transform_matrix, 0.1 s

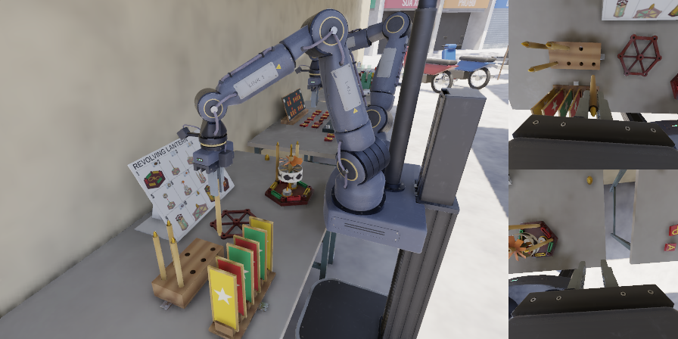R 340 -350 1148, 0 -1 -100, 0 -100 1, 28. L 392 427 1084, 1 1 -100, -6 -100 -1, 13. Base. Camera 8 988 1460, 40 -81 -43, -90 -43 -2
right matrix: 1.000 0.001 0.000 0.340 0.001 -1.000 -0.006 -0.350 0.000 0.006 -1.000 1.148; gripper: 0.028
left matrix: 0.998 -0.062 0.007 0.392 -0.062 -0.998 0.007 0.427 0.007 -0.007 -1.000 1.084; gripper: 0.013
base: 0.000 0.000 0.000

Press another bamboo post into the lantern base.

right matrix: 1.000 0.001 0.001 0.340 0.001 -1.000 -0.005 -0.350 0.001 0.005 -1.000 1.148
left matrix: 0.996 -0.089 0.001 0.375 -0.089 -0.996 0.005 0.376 0.001 -0.005 -1.000 1.085; gripper: 0.000
